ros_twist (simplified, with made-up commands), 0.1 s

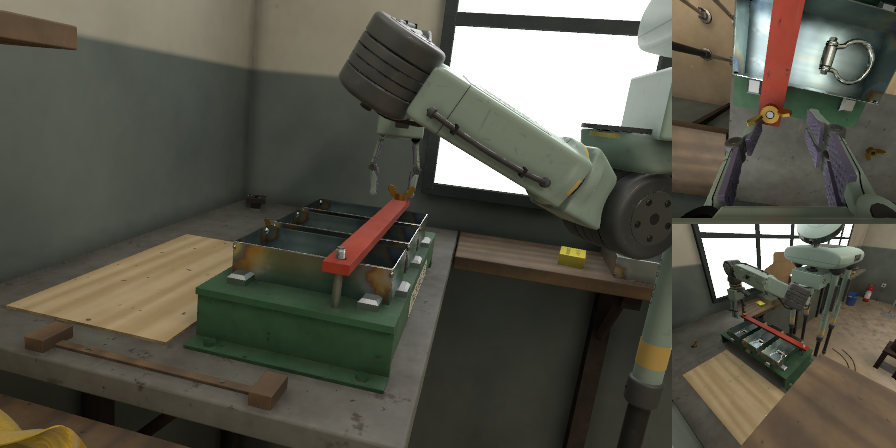R 564 -213 144, 1 0 -100, 98 20 1, 56. Base. Camera 405 762 289, 25 -94 -23, -96 -28 9

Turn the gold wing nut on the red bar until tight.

twist: {linear: {x: 0.028, y: 0.129, z: -0.002}, angular: {x: -0.08, y: 0.00, z: 0.27}}
gripper: {position: 0.056}
cmd_vel: {linear: {x: 0.000, y: 0.000}, angular: {z: 0.00}}
